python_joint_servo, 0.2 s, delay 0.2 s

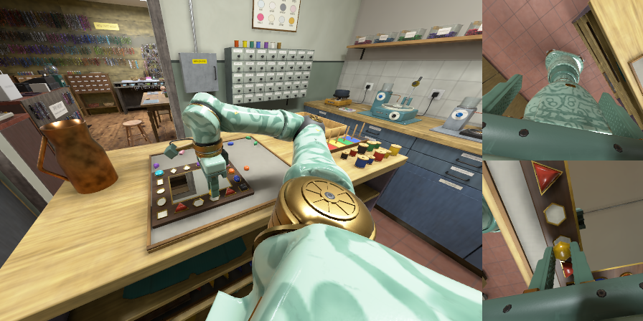R joints 102 90 -78 135 -123 130 -48, 294 -371 1120, 0 0 -100, 74 -67 0, 22. L joints 148 23 -92 87 -95 141 -162, 337 90 1392, 0 0 -100, 0 -100 0, 110. Torso joints 368. Base. Head -68 32. Camera 90 -83 1427, 33 -79 -52, -92 -38 0
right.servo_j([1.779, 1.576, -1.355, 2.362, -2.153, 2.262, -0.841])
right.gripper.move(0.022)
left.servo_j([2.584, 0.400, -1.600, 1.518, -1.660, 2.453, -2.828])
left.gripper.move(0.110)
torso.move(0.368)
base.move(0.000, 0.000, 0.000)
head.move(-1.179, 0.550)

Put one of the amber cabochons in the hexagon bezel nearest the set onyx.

right.servo_j([1.761, 1.585, -1.370, 2.371, -2.151, 2.221, -0.821])
right.gripper.move(0.000)
head.move(-1.177, 0.550)
